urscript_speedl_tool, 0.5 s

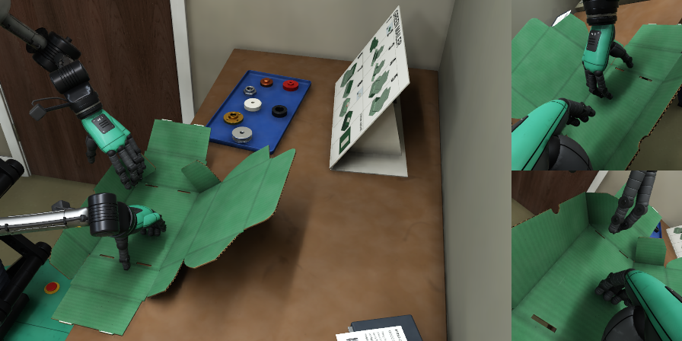R -253 860 795, 1 100 1, 25 -1 97, 83, tips 15 -4 124, 21 94 125, 3 94 124, -12 95 122, -28 96 107. L -326 780 946, -6 100 5, -80 -7 60, 96, tips 15 15 122, 21 -109 123, 4 -110 124, -13 -110 120, -28 -107 100. Base. Camera 1656, 0 64 77, 100 0 0

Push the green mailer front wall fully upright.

speedl(in_tool([0.000, 0.000, 0.000, 0.00, 0.00, 0.00]), a=5) # right
rq_move(44) # right
set_thumb([0.000, 0.000, 0.000]) # right
set_index([0.000, 0.000, 0.000]) # right
set_middle([0.000, 0.000, 0.000]) # right
set_ring([0.000, 0.000, 0.000]) # right
set_little([0.000, 0.000, 0.000]) # right
speedl(in_tool([-0.001, -0.039, 0.104, -0.03, 0.00, 0.00]), a=5) # left
rq_move(0) # left
set_thumb([0.000, 0.000, 0.000]) # left
set_index([0.000, 0.000, 0.000]) # left
set_middle([0.000, 0.000, 0.000]) # left
set_ring([0.000, 0.000, 0.000]) # left
set_little([0.000, 0.000, 0.000]) # left
set_base([0.000, 0.000, 0.000])
